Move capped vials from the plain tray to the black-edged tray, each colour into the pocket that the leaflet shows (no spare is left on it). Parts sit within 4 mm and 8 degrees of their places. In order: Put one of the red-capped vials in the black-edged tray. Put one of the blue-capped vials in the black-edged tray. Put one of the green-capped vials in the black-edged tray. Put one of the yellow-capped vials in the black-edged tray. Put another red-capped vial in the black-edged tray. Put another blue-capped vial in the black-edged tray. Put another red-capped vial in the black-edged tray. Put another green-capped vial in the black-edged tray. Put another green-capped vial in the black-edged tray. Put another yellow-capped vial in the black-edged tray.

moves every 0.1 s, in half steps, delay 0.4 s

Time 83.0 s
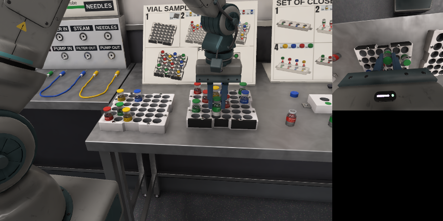C531 R529593404500600500401500515022e474477366

hold
hold
hold
hold
R501484501
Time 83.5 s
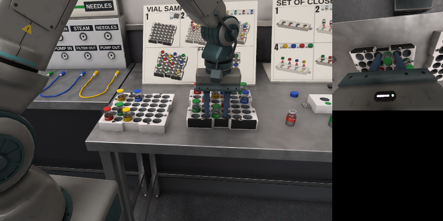C531 R529598403500600501401500515039e476479367

R500466500
R500452500
R496448499
R480460500
R458476501
R425488502
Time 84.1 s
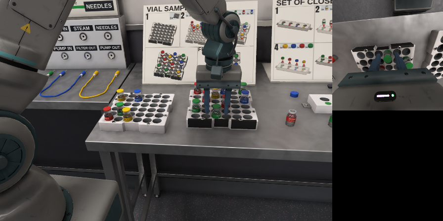C531 R529594404500600501401500515040e475478365

R404490504500502500500
R390492504
R387496501
R385500503497502500500
R385500503
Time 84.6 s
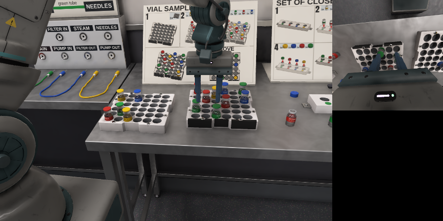C531 R521586404500600501401500515040e467471361

R384500504500502500500
R388500503
R401506501499502501500
R422510502
R449510501
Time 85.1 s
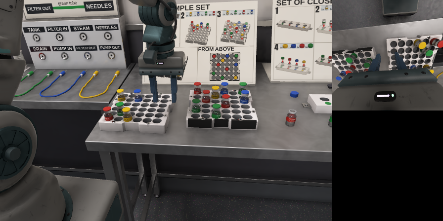C531 R491585405500600500401500517040e452464356

R472506500501500501500
R489504500
R497502500
hold
hold
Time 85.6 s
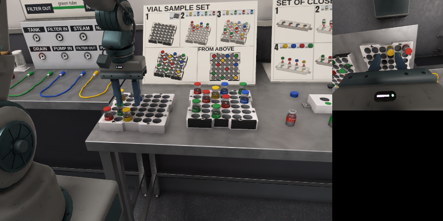C531 R468587406500600500402500518040e443461354

hold
R500520500
R499540499
R500548500
R500542500e502518535
R500528500
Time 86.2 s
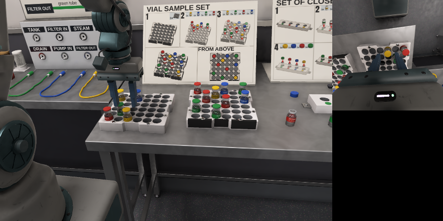C531 R466587406500600500402500518040e443461354

R500516500500500500460
hold
hold
R500500500
hold
